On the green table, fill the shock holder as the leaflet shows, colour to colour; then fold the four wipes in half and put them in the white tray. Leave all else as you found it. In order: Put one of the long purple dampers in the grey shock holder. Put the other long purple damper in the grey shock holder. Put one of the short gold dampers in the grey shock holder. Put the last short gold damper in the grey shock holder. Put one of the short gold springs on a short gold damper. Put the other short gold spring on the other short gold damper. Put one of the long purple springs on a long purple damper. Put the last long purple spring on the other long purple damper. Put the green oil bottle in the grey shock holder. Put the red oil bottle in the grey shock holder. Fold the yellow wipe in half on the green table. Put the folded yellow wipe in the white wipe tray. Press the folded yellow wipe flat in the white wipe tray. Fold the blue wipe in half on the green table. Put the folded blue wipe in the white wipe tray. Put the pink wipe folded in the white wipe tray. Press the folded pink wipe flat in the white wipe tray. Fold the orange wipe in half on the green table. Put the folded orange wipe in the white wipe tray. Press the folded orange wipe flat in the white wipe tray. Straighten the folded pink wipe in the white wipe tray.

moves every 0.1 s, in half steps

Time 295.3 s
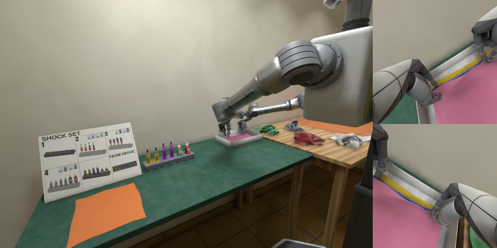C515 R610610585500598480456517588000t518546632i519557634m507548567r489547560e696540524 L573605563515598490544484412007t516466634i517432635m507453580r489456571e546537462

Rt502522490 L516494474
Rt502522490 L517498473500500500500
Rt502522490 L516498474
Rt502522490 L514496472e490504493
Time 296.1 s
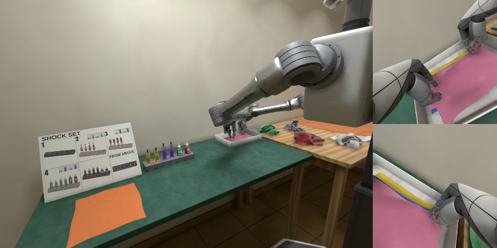C515 R610610585500598480456517588000t518546632i519557634m507548567r489547560e696540524 L580605553515598490544485412007t516466634i517432635m507453580r489456571e541541456

Rt502522490 L516504474
Rt502522490 L514506475
Rt502522490 L512508479
Rt502522490 L507512485
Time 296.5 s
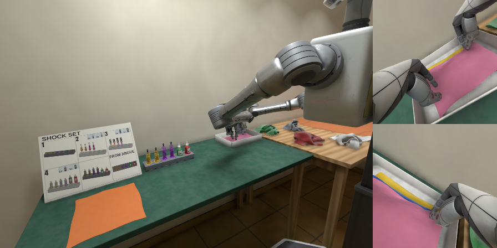C515 R610610585500598480456517588000t518546632i519557634m507548567r489547560e696540524 L583607548515598490544484412007t516466634i517432635m507453580r489456571e540544454

Rt502522490 L501514492
Rt502522490 L500512497
Rt502522490 L500508497
Rt502522490
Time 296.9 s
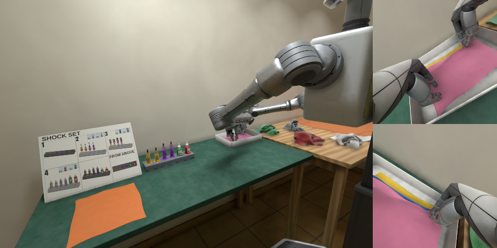C515 R610610585500598480456517588000t518546632i519557634m507548567r489547560e696540524 L583610548515598490544484412007t516466634i517432635m507453580r489456571e541545453

Rt502522490
Rt502522490
Rt502522490
Rt502522490
Rt502522490 L500502497
Rt502522490 L500506497
Rt502522490 L500506497
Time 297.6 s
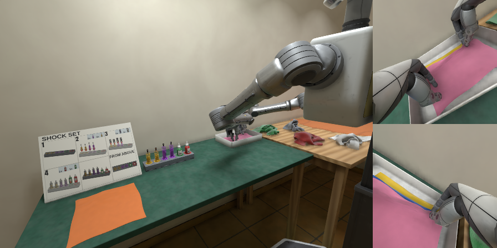C515 R610610585500598480456517588000t518546632i519557634m507548567r489547560e696540524 L583610548515598490544484412007t516466634i517432635m507453580r489456571e541546453

Rt502522490 L499504498
Rt502522490
Rt502522490
Rt502522490
Rt502522490
Rt502522490
Rt502522490 L498500497
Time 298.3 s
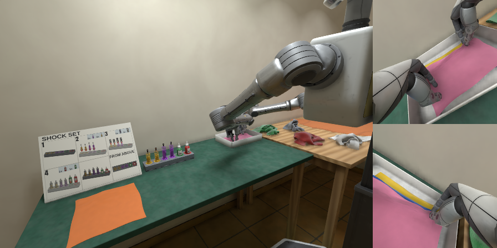C515 R610610585500598480456517588000t518546632i519557634m507548567r489547560e696540524 L583611548515598490544484412007t516466634i517432635m507453580r489456571e541546453

Rt502522490 L496500501
Rt502522490 L494500502
Rt502522490 L494498502
Rt502522490 L492498503
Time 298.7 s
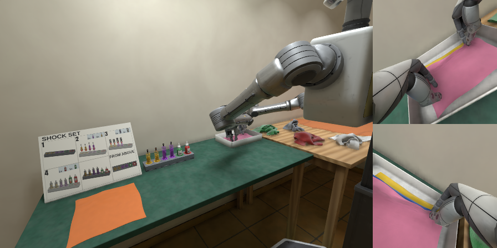C515 R610610585500598480456517588000t518546632i519557634m507548567r489547560e696540524 L582611548515598490544484412007t516466634i517433635m507453580r489456571e541546453

Rt502522490 L492498506
Rt502522490 L494498505
Rt502522490 L492498503i499500501
Rt502522490 L492498503
